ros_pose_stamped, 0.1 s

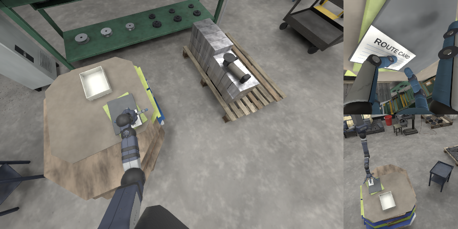R 321 429 530, 26 41 -87, 46 74 49, 29, tips 0 -22 147, 112 0 131, 0 23 147, -112 0 131. Base. Camera 246 32 1285, 30 21 -93, 57 -82 0
pose: {position: {x: 0.3208, y: 0.4289, z: 0.5296}, orientation: {x: 0.264, y: 0.931, z: 0.241, w: 0.070}}
gripper: {position: 0.0294}
thumb: {thumb_x: 0.0000, thumb_y: -0.0222, thumb_z: 0.1466}
index: {index_x: 0.1124, index_y: 0.0000, index_z: 0.1312}
middle: {middle_x: 0.0000, middle_y: 0.0232, middle_z: 0.1469}
ring: {ring_x: -0.1124, ring_y: 0.0000, ring_z: 0.1312}
base: {forward: 0.0000, left: 0.0000, turn_left: 0.000}

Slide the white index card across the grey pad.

pose: {position: {x: 0.2966, y: 0.4159, z: 0.5270}, orientation: {x: 0.264, y: 0.932, z: 0.240, w: 0.069}}
gripper: {position: 0.0348}
thumb: {thumb_x: 0.0000, thumb_y: -0.0277, thumb_z: 0.1485}
index: {index_x: 0.1155, index_y: 0.0000, index_z: 0.1281}
middle: {middle_x: 0.0000, middle_y: 0.0234, middle_z: 0.1460}
ring: {ring_x: -0.1155, ring_y: 0.0000, ring_z: 0.1282}
base: {forward: -0.0001, left: 0.0001, turn_left: 0.000}
